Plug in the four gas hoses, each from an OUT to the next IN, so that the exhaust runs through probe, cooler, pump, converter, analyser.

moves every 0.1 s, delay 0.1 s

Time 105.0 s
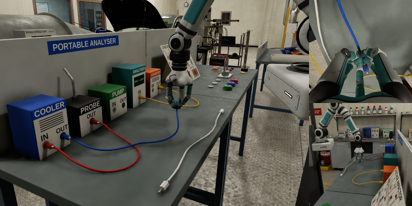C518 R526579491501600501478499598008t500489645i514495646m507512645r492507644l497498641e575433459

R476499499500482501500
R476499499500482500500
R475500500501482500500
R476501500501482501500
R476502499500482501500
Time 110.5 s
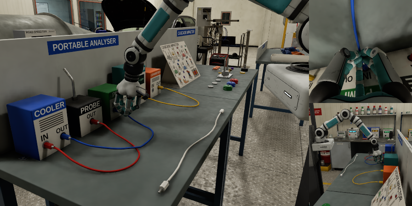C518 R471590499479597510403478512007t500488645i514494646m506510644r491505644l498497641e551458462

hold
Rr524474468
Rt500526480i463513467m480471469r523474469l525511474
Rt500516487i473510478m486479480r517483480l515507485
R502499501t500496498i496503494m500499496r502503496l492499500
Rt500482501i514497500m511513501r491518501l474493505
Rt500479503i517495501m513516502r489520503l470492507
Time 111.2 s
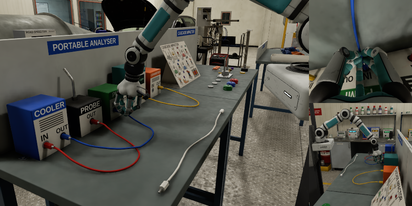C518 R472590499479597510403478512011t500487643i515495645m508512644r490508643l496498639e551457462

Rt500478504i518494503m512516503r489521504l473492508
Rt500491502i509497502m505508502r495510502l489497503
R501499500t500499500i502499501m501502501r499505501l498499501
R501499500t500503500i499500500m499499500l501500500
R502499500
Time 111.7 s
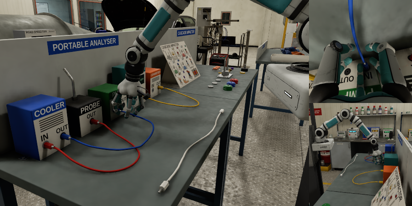C518 R472590499479597511403478512051t500466647i532490647m520527647r480526646l469490647e551457462

R503498500r501501501
R504496500r502501501
R503495500r502500500
R502496500r501499500
R502498500
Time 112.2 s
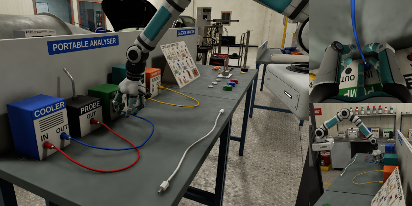C518 R473588499479597511403478512050t500468647i531490647m519527647r481528647l469490647e552456462

Rr500498500
hold
hold
R506489498
R510480496500501500500
R515479496500507499500
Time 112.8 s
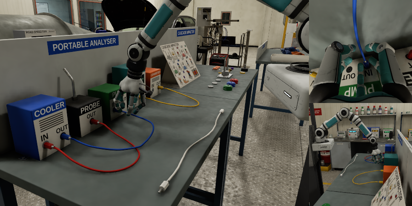C518 R475585499479597511403478512048t500468647i531490647m519527647r481526647l469490647e553454461

R519483497499513498500
R522486498498517498500
R526488500498518498500
R530490502498518498500
R533492503498518498500
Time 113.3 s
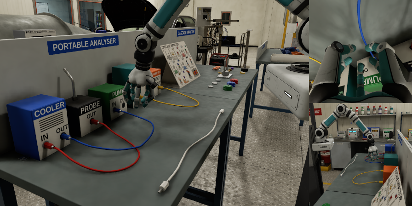C518 R486578498485598513410481538048t500468647i531490647m519527647r481526647l469490647e560445458

R536493503498518498500
R539494505498517498500
R542495506498517498500
R543496507498518498500
R545497508498518499500
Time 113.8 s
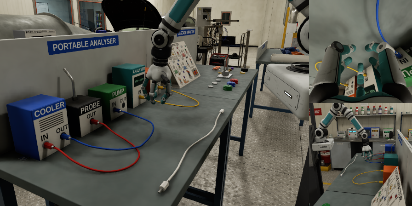C518 R507575500493599513427486567048t500468647i531490647m519527647r481526647l469490647e570437458

R546497508497518499500
R547498508497518499500
R547499509497518499500
R547499509497517499500
R547500509498517499500
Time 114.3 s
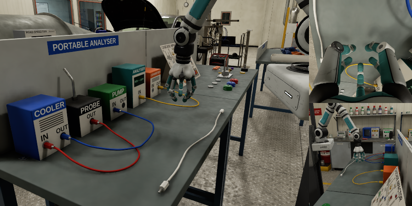C518 R533574505498600509454491588048t500468647i531490647m519527647r481526647l469490647e581431460

R547502509498518499500
R547503510497518499500
R547504510497518500500
R545506509498518500500
R543509508498517500500
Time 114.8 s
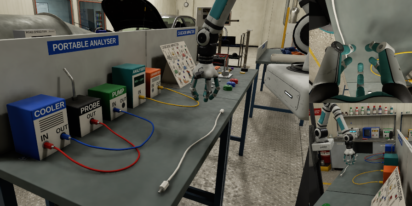C518 R558576510500600504486496599048t500468647i531490647m519527647r481526647l469490647e591427464

R540511508498517500500
R534514507498517500500
R528517505498515501500
R519519504499510501500
R510517502
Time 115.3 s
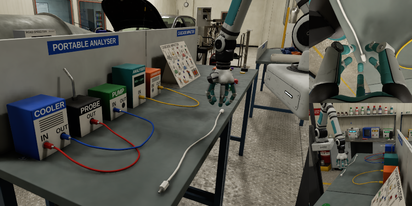C518 R577584514499600500517500599048t500468647i531490647m519527647r481526647l469490647e598429472

R504510501500501499500
hold
hold
hold
hold
R501505499500501500500
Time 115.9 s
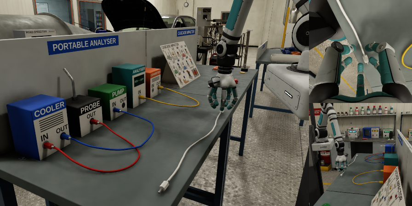C518 R578588515500600500519500598048t500468647i531490647m519527647r481526647l469490647e597432476

R501512498500502500500
R501515498500502500500
R501515499500502501500
R501514499
R501511499t500503500i498501500m499498500r502498500l502501500
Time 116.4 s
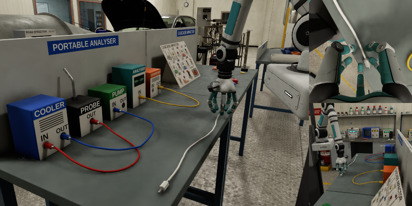C518 R579594514500600499522501598048t500468647i531490647m519527647r481526647l469490647e595436481

R501507500501500500500t500506500i495502500m497496500r504495500l506502500
R501505500t500509500i492503500m495493500r506492500l509503500
Rt500510500i490503500m494491500r506491500l511504500
Rt500511500i489504500m493490500r505493500l511504500
Rt500506500i494502500m497495500r504495500l506502500
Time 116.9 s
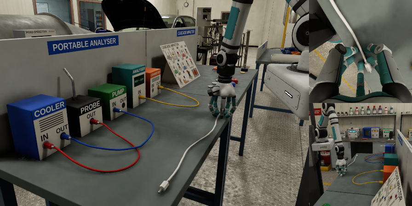C518 R579597514500600500522500598032t500477647i524492647m515521647r486519647l477492647e594439484

Rt500505499i494502499m496495499r503496499l505502499
Rt500505498i493502497m496494497r504494497l507502497
Rt500512494i484505491m490486491r510487491l516505491
Rt500517490i477507485m486480485r514481485l522507486
Rt500515492i481506488m488483488r513484488l515505490
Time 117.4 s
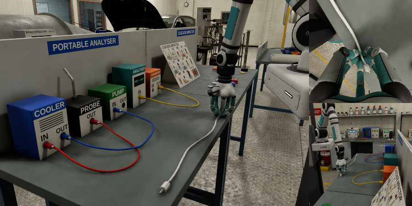C518 R579598514500600500522500598014t500485646i515495646m508513646r490511645l493497642e594439484

Rt500510494i486505491m493488492r509490492l505502496
Rt500505497i493503496m497494497r506496497l499500501
Rt500503498i495502497m499495498r504498498l496500502
Rm499496498
Rt500503499i495502498r504499498l496500502
